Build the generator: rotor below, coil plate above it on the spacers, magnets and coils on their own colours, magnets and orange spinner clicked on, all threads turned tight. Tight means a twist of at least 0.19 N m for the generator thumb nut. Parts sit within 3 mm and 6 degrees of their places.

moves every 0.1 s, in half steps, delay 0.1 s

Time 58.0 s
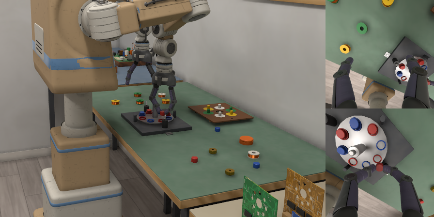C517 R505621629500600500589500455014t500484646i500515646e524522587 L481610690500600500585499447126t500574646i500426646e455516730

L475486579t500501500
L480496555
L488504532
L496504512
hold
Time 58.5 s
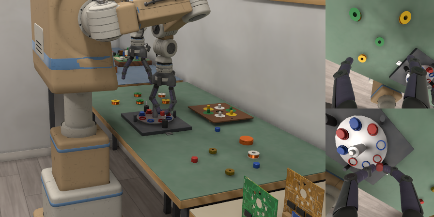C517 R505621629500600500589500455014t500484646i500515646e524523587 L476610704500600500585500447126t500575646i500426646e444517739

hold
hold
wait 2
L500496496
R500498496 L501496494
hold
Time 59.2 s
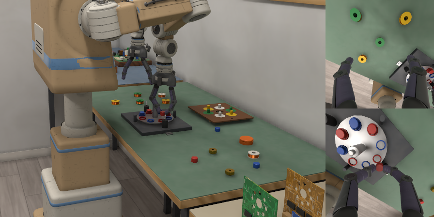C517 R505621629500600500589500455014t500484646i500515646e524523587 L477610704500600500585500447126t500575646i500426646e445517739

hold
hold
R496508503
R495520509
R494524512
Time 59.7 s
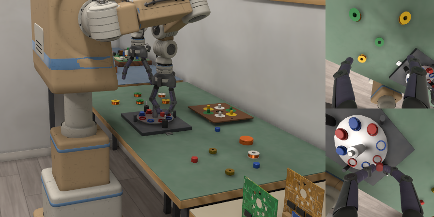C517 R505624630500600500589500455014t500484646i500515646e523524589 L477610704500600500585500447126t500575646i500426646e445517739

R494522511
R497516505
R498512499
R497512496
R497512496
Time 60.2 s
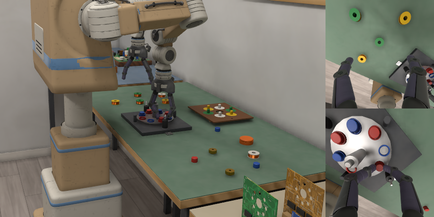C517 R504629632500600500589500455014t500484645i500515646e522528591 L477610704500600500585500447126t500575646i500426646e445517738

hold
hold
R499498497
R497488496
R497488496
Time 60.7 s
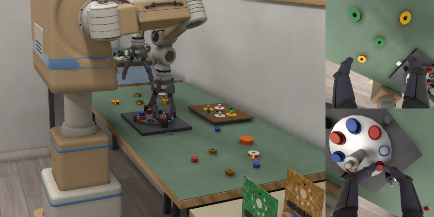C517 R504628632500600500589500455014t500484645i500515646e522528591 L477610704500600500585500447126t500575646i500426646e445517738

L497496496
hold
hold
Rt500510496i500486494
R499498497t500503499i500495499
Rt500499500i500501500
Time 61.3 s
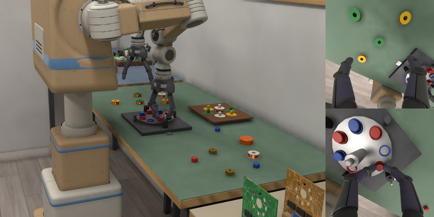C517 R504628631500600500589500455015t500484646i500515646e523528591 L477610704500600500585500447126t500575646i500426646e445517739

R499498497t500497500i500503500
R498500499t500496500i500504500
R499498497
R502488496t500499500i500502500
R509476496500502500500t500497500i500504500
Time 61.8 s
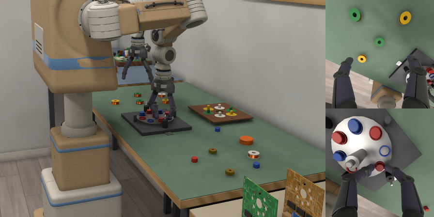C517 R504627632500600500589500455023t500479646i500519647e523527590 L477610704500600500585500447126t500575646i500426646e445517739

R536470492500508500500t500497500
R563472488500516500500
R584484485500520500500i500502500
R594496484500524500500t500499500
R594502484500524500500
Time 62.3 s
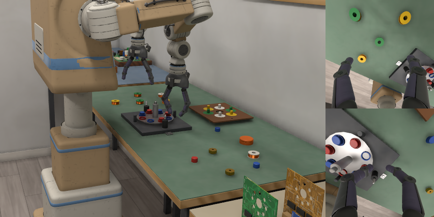C517 R522623629499600500581500442030t500476646i500523647e527524583 L477610704500600500585500447126t500575646i500426646e445517738

R593502485501524498500
R596502485501524498500
R594502484501524498500
R590504484501524498500
R579506487501522498500
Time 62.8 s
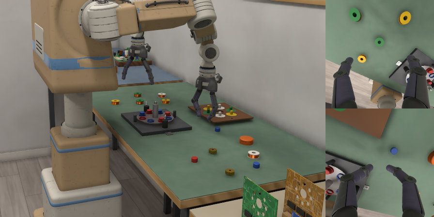C517 R548624626499600500566501425031t500476646i500523647e528528581 L477610704500600500585500447126t500575646i500426646e444517739

R555510490501514498500
R529512492
R512508495
hold
hold
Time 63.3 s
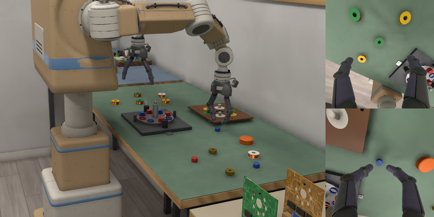C517 R557627625500600500562500421031t500476646i500523647e527532584 L477610704500600500585500447126t500575646i500426646e444517739

hold
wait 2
R496496495
hold
R496498495
hold
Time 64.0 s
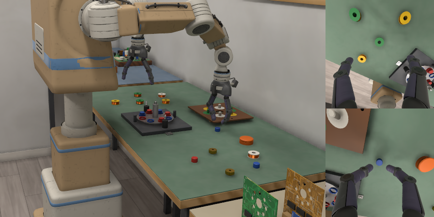C517 R556627624500600500562500421031t500476646i500523647e527532583 L477610704500600500585500447126t500575646i500426646e445517739

hold
R496512498
R496526498t500505500i500494500
R496532498
R497528496i500494500
R497516496t500505500i500494499
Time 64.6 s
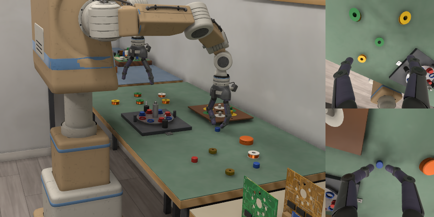C517 R556633625500600500562500421022t500480646i500519647e526537585 L477610704500600500585500447126t500575646i500426646e445517739

R497504496i500494499
Rt500505500i500494500
Rt500502499i500495498
Rt500507497i500488495
Rt500512495i500481491
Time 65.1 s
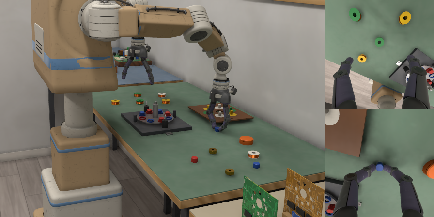C517 R556634625500600500562500421016t500482646i500515647e526537585 L477610704500600500585500447126t500575646i500426646e445517739

Rt500513495
Rt500513494i500481492
R497494496
R493484496t500513495
R484474501
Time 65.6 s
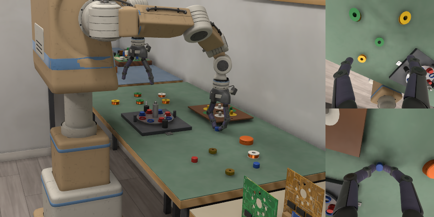C517 R556633625500600500562500421014t500484645i500514646e526536585 L477610704500600500585500447126t500575646i500426646e445517739

R458466507
R432460514
R416464515
R407472519499500502500
R403476522
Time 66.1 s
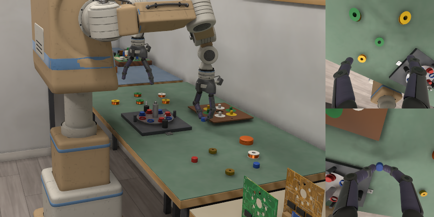C517 R541625628501600501562500421014t500484646i500514646e528529582 L477610704500600500585500447126t500575646i500426646e444517739

R403480522
R406482521
R414484518
R438492511
R461498507
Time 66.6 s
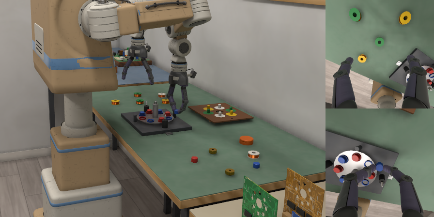C517 R517621634500600501562500421014t500484646i500514646e525526586 L477610704500600500585500447126t500575646i500426646e445517739

R481500501
hold
hold
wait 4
R501498498
hold
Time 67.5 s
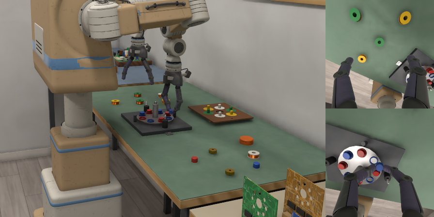C517 R513621635500600500562500421014t500484646i500514646e524527588 L477610704500600500585500447126t500575646i500426646e445517739

hold
hold
R494508503
R488518510
R485524515
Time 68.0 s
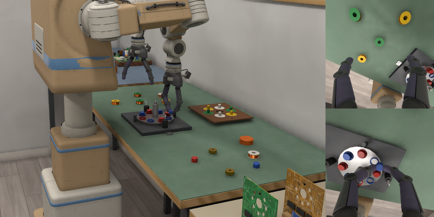C517 R512624637500600500562500421014t500484646i500514646e523529590 L477610704500600500585500447126t500575646i500426646e445517739

R486522513
R491518509
R497514501
R499510497
R498510495
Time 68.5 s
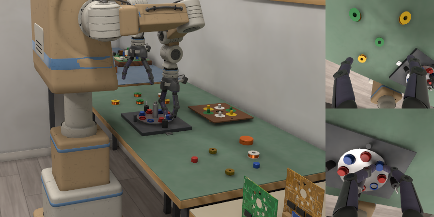C517 R511629639500600500562500421014t500483646i500514646e521532593 L477610704500600500585500447126t500575646i500426646e445517738

R498510495i500483493
hold
R497500496
R497490496
R497488496500500500500
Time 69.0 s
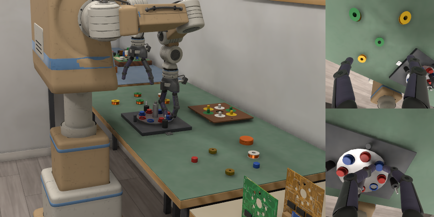C517 R511628639500600500562500421014t500483646i500514645e521532593 L477610704500600500585500447126t500575646i500426646e445517738

hold
hold
hold
R499496497t500507497i500491497
R499498497t500499500i500499500
Rt500498500i500502500
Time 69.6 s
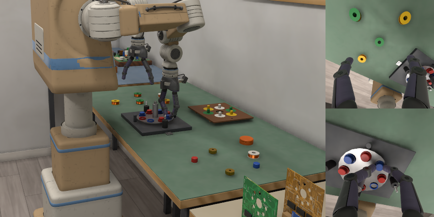C517 R511628639500600500562500421016t500483646i500515646e521532593 L477610704500600500585500447126t500575646i500426646e445517739

R499500497t500496500i500504500
hold
hold
R501486494i500502500
R506474485t500497500i500504500
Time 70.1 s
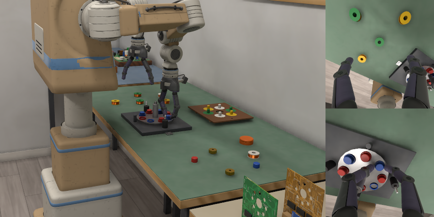C517 R511627639500600500562500421023t500479646i500519646e521531593 L477610704500600500585500447126t500575646i500426646e445517739

R522470462500502500500i500504500
R541472438500506500500i500504500
R552482421500506500500
R556494414500506500500
R556500414500508500500
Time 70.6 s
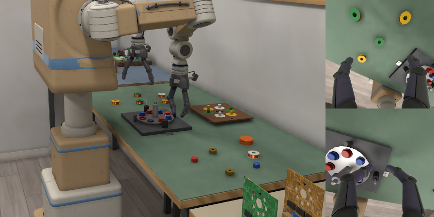C517 R522622623500600501558500419031t500476646i500523646e530527576 L477610704500600500585500447126t500575646i500426646e445517738

R558500415500508500500
R559500413499506502500e516488421
R557500412499506502500e510488424
R557500412498508499500e507498425
R556500414498508499500e503500429
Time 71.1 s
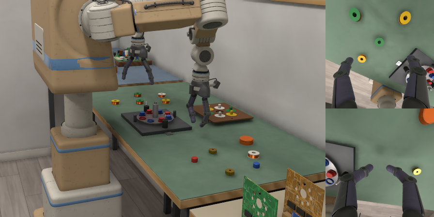C517 R538623600500600500553501415031t500476646i500523646e534525553 L477610704500600500585500447126t500575646i500426646e444517739

R558500415500506500500
R557500417500506500500
R557500417499508497500
R557500412499508497500
R556498414500506500500
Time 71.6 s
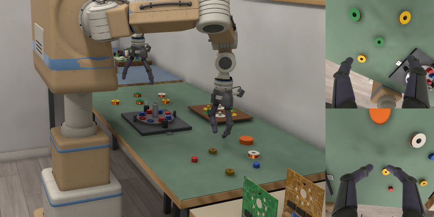C517 R555624577500600501547501412031t500476646i500523646e533525535 L477610703500600500585500447126t500575646i500426646e444517739

R557500417500506500500
R557500417498506499500
R558500415498506499500e497514480
R556500419499508497500
R547506427499508497500
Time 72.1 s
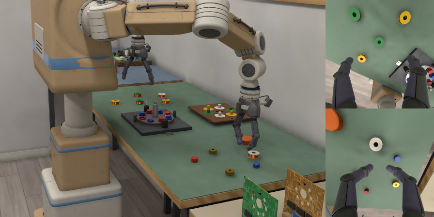C517 R571624554500600501541501409031t500476646i500523646e531527527 L477610703500600500585500447126t500575646i500426646e445516739

R532510447
R517510471
R507504490
R499500497
hold
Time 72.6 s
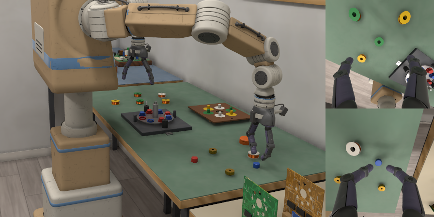C517 R577627546500600500540500408031t500476646i500523646e531530528 L477610703500600500585500447126t500575646i500426646e445516739

hold
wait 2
R496496503
R495496506
hold
hold
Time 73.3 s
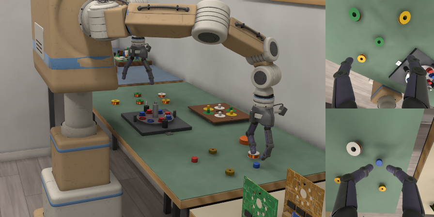C517 R576627547500600500540500408031t500476646i500523646e531530528 L477610703500600500585500447126t500575646i500426646e445516739

hold
R496510500
R496526500t500505500i500496500
R497532501
R497528501t500505500i500496500
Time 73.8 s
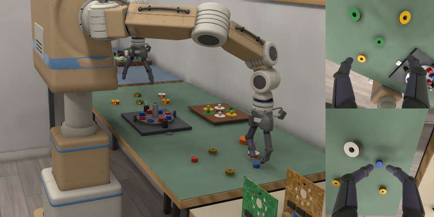C517 R576631547500600500540500408027t500478646i500522646e532532528 L477610703500600500585500447126t500575646i500426646e445516739

R496516503500500500500t500505500i500496500
Rt500505500i500496500
R496496500t500505500i500496500
Rt500501500i500499500
Rt500504498i500493497
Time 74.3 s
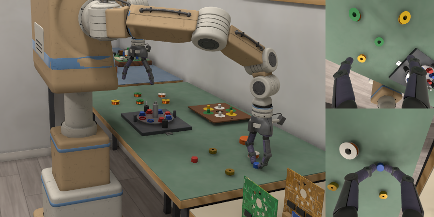C517 R576634547500600500540500408017t500484646i500518647e532534530 L477610703500600500585500447126t500575646i500426646e445516739

Rt500509496i500485494
Rt500513494i500481492
hold
R497494501i500482493
R494484503
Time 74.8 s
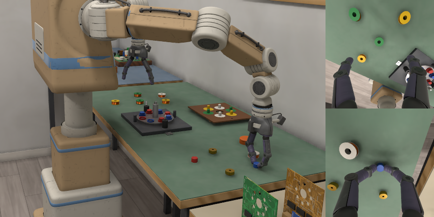C517 R576634547500600500540500408014t500486645i500516646e532534530 L477610703500600500585500447126t500575646i500426646e445516739

R485472512
R463466533
R444466552
R430472565
R426480570
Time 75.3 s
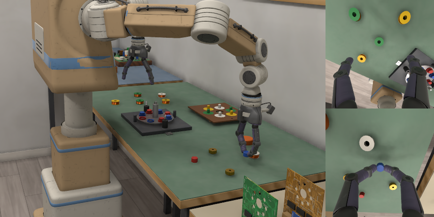C517 R565627557501600500540500408014t500486645i500516646e531529525 L477610703500600500585500447126t500575646i500426646e445516739

R424486573
R424488573
R421488574
R421488574
R421488574e513492557
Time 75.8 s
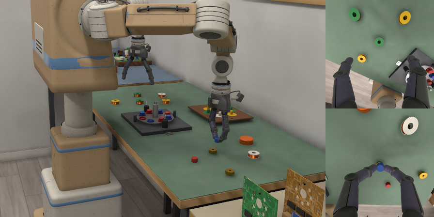C517 R545624577501600500540500408014t500486645i500516646e532528532 L477610703500600500585500447126t500575646i500426646e445516739

R421488574
R424488573
R424488573
R423488570
R422488572
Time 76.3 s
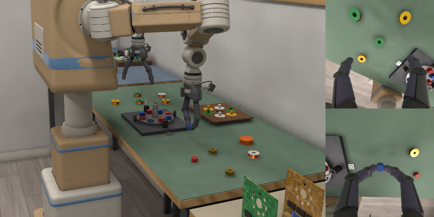C517 R524622597501600500540500408014t500486645i500516646e535527551 L477610703500600500585500447126t500575646i500426646e445516739

R423488570
R425488571
R425488571e479492593
R426490570e464478599
R427494566e458482593
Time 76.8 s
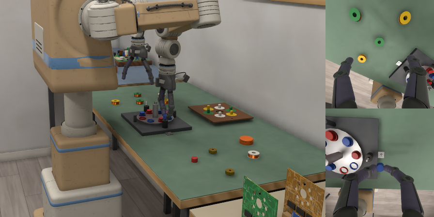C517 R504619617500600500540500408014t500486645i500516646e529525578 L477610704500600500585500447126t500575646i500426646e445516739

R432498562
R452506545
R473512522
R490508506
hold
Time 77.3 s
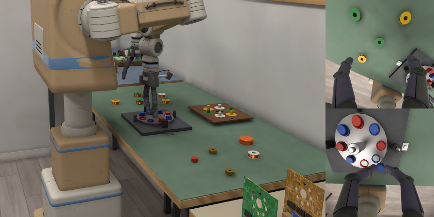C517 R493621627500600500539500408014t500486645i500516646e522526591 L477610704500600500585500447126t500575646i500426646e445517738

hold
hold
hold
hold
R500498496
R501500494
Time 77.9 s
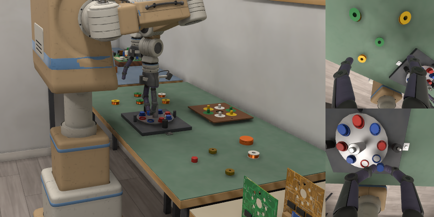C517 R493621627500600500540500408014t500486645i500516646e522526591 L477610704500600500585500447126t500575646i500426646e445517739

hold
hold
hold
R500508504
R502518513
R503522515
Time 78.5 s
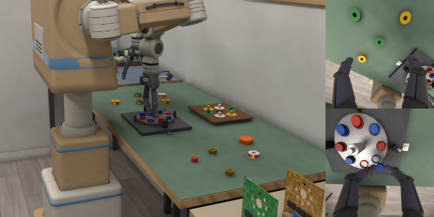C517 R493623628500600500540500408014t500486645i500516646e522528592 L477610704500600500585500447126t500575646i500426646e445517739

R503522515
R503516508
R500514500
R497512496
R499510497
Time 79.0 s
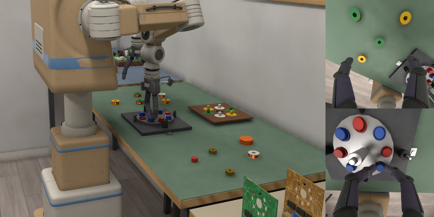C517 R494628631500600500540500408014t500486645i500516646e521531594 L477610704500600500585500447126t500575646i500426646e445517738

R499508497
hold
R499496497
R499486497
R497486496
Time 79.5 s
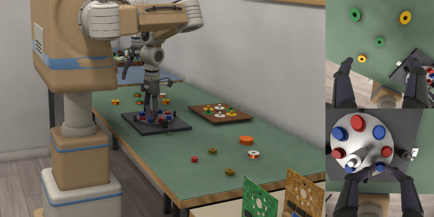C517 R494629631500600500540500408014t500485645i500516646e521531594 L477610704500600500585500447126t500575646i500426646e445517738

R497490496
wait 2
R499494497t500506498i500491497
R499496497t500499500i500499500
Rt500498500i500502500
R499498497t500496500i500504500
R499500497
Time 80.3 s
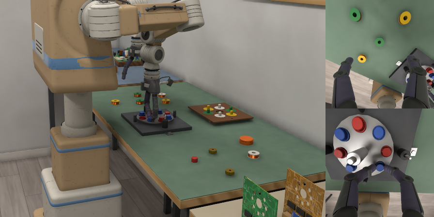C517 R494628631500600500540500408018t500483646i500518647e521531593 L477610704500600500585500447126t500575646i500426646e445517739

Rt500498500
R501486494t500498500
R504472484t500496500i500503500
R520468454498500504500t500496500
R532474424497500505500t500497500
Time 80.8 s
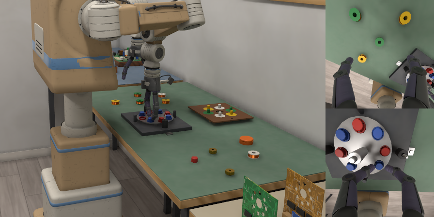C517 R494625630500600501540500408025t500479646i500521646e522529592 L477610704500600500585500447126t500575646i500426646e445517738

R541486409496500507500
R545496400496500507500i500501500
R545502400496500507500
R543502400496500507500
R544500399495500509500e513492392
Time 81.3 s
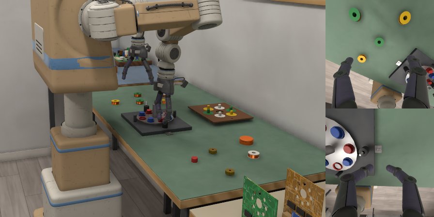C517 R507623603493600498539501408030t500476646i500523647e534527561 L477610704500600500585500447126t500575646i500426646e445517739

R544502401496500507500e504492396 Le504496497
R545502400496500507500
R544500401496500507500
R544502401496500507500
R544502401495500506500
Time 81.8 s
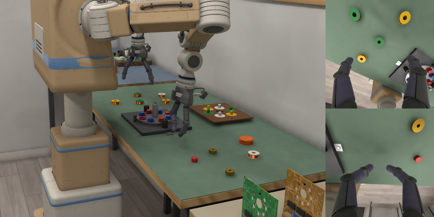C517 R520624576486599495539501408031t500476646i500523647e532526532 L477610703500600500585500447126t500575646i500426646e445516738

R543504405495500506500
R538506414496500507500
R526510437
R514512464
R505506487
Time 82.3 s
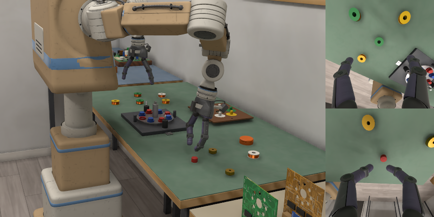C517 R529626556480598493539501408031t500476646i500523647e528527519 L477610703500600500585500447126t500575646i500426646e445516738

R501500498
hold
hold
hold
hold
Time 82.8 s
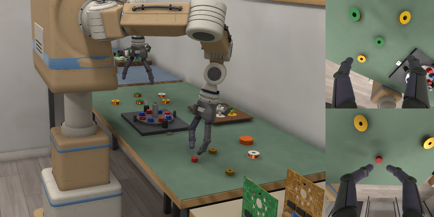C517 R530627554481598492539501408031t500476646i500523647e527528518 L477610703500600500585500447126t500575646i500426646e445516738

R496496503
hold
R496498503
Re503494511
hold
hold
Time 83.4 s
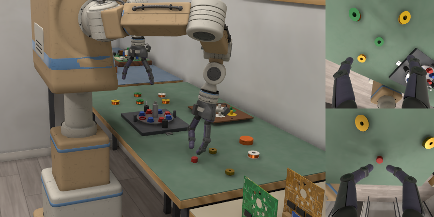C517 R530627554481598492539500408031t500476646i500523647e528527519 L477610703500600500585500447126t500575646i500426646e445516738

R497510501e503518504
R497526501t500505500i500495500e505530503
R497532501
R500528500i500495500
R498516499t500505500i500495500
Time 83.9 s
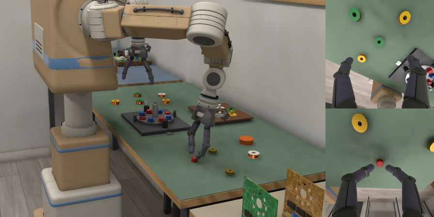C517 R530633555480598492539500408023t500481646i500520647e529532520 L477610703500600500585500447126t500575646i500426646e445516738

Ri500495500
R497498501t500505500i500495500
Rt500502499i500497499
Rt500506498i500490496
Rt500510495i500482492
Rt500512495i500481492
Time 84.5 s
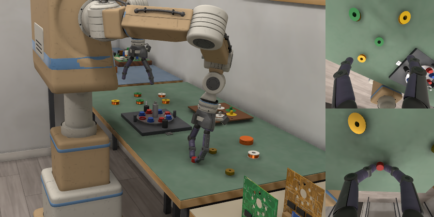C517 R530634555481598492539500408016t500484646i500517647e529532520 L477610703500600500585500447126t500575646i500426646e445516738

Rt500513495i500481492
R497494501
R495484504
R490472515
R477466540500508500500
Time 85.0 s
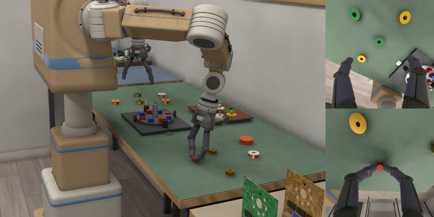C517 R530632555481598492539501408014t500485646i500515646e529531520 L477610703500600500585500447126t500575646i500426646e445516738

R463468567500516500500
R453474582499522502500
R450482587499524502500
R449486593500524500500
R447488594500524500500
